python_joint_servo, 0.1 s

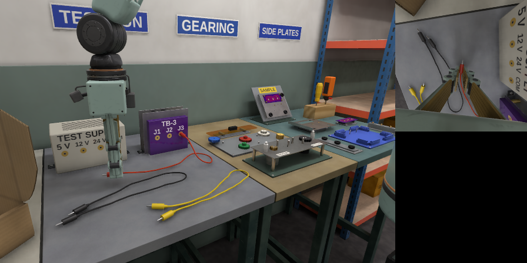R joints 35 57 92 0 31 -19, 728 -493 48, 0 0 -100, -27 -96 0, 11. Torso joints 225. Base. Camera 841 133 355, -48 -82 -31, -86 50 1
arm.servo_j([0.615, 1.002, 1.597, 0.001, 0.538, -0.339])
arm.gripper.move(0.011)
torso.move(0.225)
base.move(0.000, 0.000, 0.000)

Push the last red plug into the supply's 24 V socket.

arm.servo_j([0.617, 0.978, 1.587, 0.000, 0.582, -0.074])
arm.gripper.move(0.000)
